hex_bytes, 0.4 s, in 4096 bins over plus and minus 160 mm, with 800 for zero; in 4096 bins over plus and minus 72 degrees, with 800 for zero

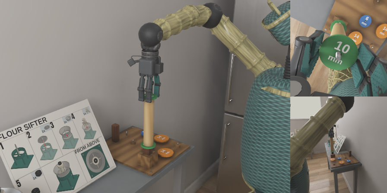R 22 470 1290, 0 100 0, 45 0 89, 58. Camera 1602, 0 35 94, 100 -1 0

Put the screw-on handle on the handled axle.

800800800800800800596
